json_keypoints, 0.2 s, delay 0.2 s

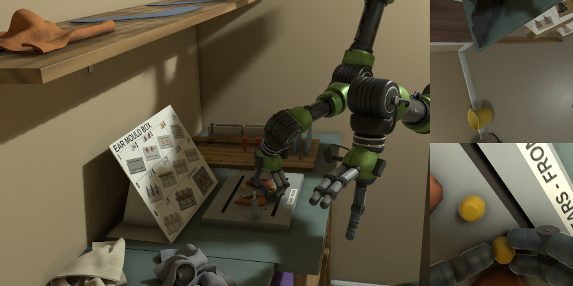R 561 -63 24, -3 5 -100, -42 90 5, 10, tips 0 -14 129, 12 13 131, -12 13 130. L 683 498 233, 66 30 -69, -63 -29 -72, 126, tips 0 75 145, 12 -74 147, -12 -74 147. Base. Camera 1176 1286 690, -30 -90 -31, -94 33 -5
{"right": {"points": [564.3, -68.9, 144.0, 567.5, -76.6, 23.4, 554.8, -49.6, 25.0], "thumb": [0.0, -13.8, 129.1], "index": [11.5, 13.2, 131.3], "middle": [-11.5, 13.1, 130.4]}, "left": {"points": [604.0, 461.7, 316.4, 636.8, 476.8, 180.7, 728.4, 519.4, 286.2], "thumb": [0.0, 75.2, 145.4], "index": [11.5, -74.1, 146.5], "middle": [-11.5, -74.1, 146.5]}, "base": [0.0, 0.0, 0.000]}

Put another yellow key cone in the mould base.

{"right": {"points": [565.1, -69.7, 140.8, 566.3, -72.9, 20.4, 557.9, -54.8, 21.5], "thumb": [0.0, -9.1, 126.6], "index": [11.5, 6.3, 127.4], "middle": [-11.5, 9.0, 127.8]}, "left": {"points": [604.3, 461.3, 316.4, 637.1, 476.5, 180.7, 728.7, 519.0, 286.2]}}
